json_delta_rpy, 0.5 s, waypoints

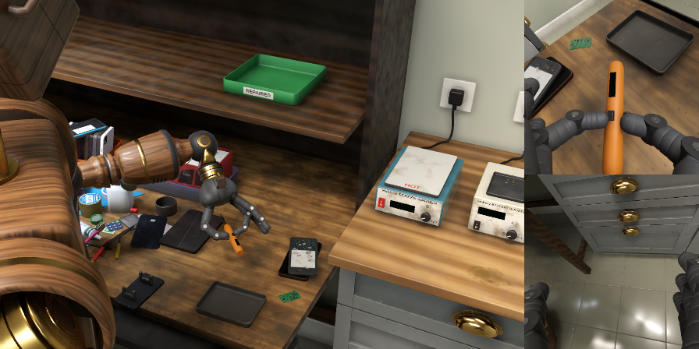R 660 -325 819, 31 68 -67, 82 -54 -17, 126, tips 0 -75 145, 23 74 147, 0 74 147, -23 74 147. L 500 390 818, 11 -73 -67, -98 1 -18, 10, tips 0 17 129, 23 -78 145, 0 -10 131, -23 -78 145. Camera 139 -835 1746, 28 81 -51, 95 -32 1

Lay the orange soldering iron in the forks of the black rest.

{"right": {"position": {"x": -0.1, "y": 0.0, "z": 0.5}}, "left": {"position": {"x": -65.1, "y": -16.6, "z": 4.3}, "rotation": {"roll": -0.4, "pitch": -0.7, "yaw": -12.6}, "grip": 0.00, "thumb": {"thumb_x": 0.0, "thumb_y": -9.1, "thumb_z": -5.5}, "index": {"index_x": 0.0, "index_y": 0.4, "index_z": 0.2}, "middle": {"middle_x": 0.0, "middle_y": 14.2, "middle_z": -8.5}, "ring": {"ring_x": 0.0, "ring_y": 0.4, "ring_z": 0.2}}}
